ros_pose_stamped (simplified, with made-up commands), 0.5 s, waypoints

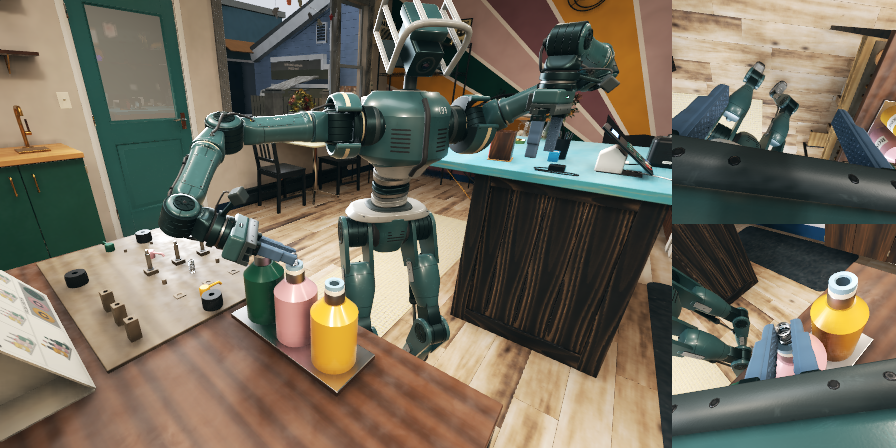R 412 -419 1004, 7 89 -45, 100 -8 0, 16. L 401 142 1194, 0 0 -100, 47 -88 0, 110. Base. Camera 984 -482 1307, -89 25 -38, 26 97 2
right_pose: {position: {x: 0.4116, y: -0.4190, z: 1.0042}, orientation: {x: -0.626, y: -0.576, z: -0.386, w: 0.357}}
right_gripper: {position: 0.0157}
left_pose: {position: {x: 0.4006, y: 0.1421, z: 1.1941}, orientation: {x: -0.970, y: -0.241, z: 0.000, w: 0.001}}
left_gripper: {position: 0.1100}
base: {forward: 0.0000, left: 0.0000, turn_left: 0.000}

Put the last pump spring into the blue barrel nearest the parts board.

right_gripper: {position: 0.0337}
